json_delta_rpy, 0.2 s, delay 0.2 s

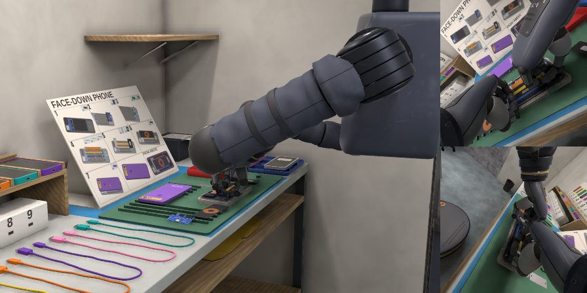R 410 -231 870, 1 7 -100, 14 99 7, 0, tips 17 41 106, 19 50 107, 7 45 63, -11 43 56, -22 42 51. L 420 -138 869, 7 -1 -100, -99 14 -7, 0, tips 17 -37 106, 19 -54 108, 7 -44 67, -10 -40 60, -21 -40 54. Base. Camera 54 1215 1291, 27 -94 -20, -96 -27 0

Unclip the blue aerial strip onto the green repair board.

{"right": {"grip": 0.01}, "left": {"position": {"x": 0.0, "y": -0.1, "z": 2.5}, "ring": {"ring_x": 0.1, "ring_y": -0.8, "ring_z": -0.9}}}
